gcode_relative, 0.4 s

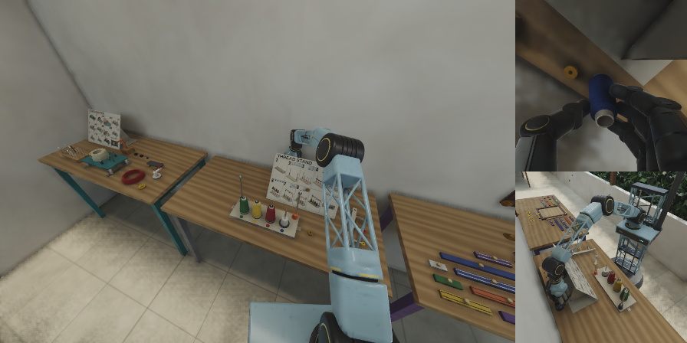R 987 14 71, 15 5 -99, -27 96 1, 36, tips 0 -27 175, 30 21 176, 0 32 179, -30 20 176. Base. Camera 26 207 828, 77 3 -64, 3 -100 0

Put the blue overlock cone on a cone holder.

G91 G1 X-15.5 Y-12.8 Z18.0 A3.8 B1.5 C7.8 S20.5
M100 (thumb) 0.0 -4.3 3.2
M100 (index) 0.0 -0.3 1.2
M100 (middle) 0.0 1.1 1.8
M100 (ring) 0.0 0.6 1.2
